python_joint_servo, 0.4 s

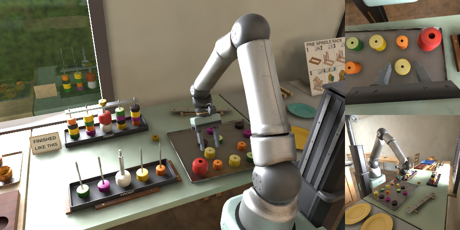R joints 98 32 7 113 -5 65 2, 24 -357 53, 0 50 -87, 100 0 0, 55. Torso joints 470. Base. Camera 467 358 718, -31 -79 -53, -93 36 1
arm.servo_j([1.710, 0.566, 0.127, 1.979, -0.082, 1.128, 0.042])
arm.gripper.move(0.055)
torso.move(0.470)
base.move(0.000, 0.000, 0.000)

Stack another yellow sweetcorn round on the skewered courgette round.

arm.servo_j([1.701, 0.618, 0.117, 1.984, -0.086, 1.069, 0.044])
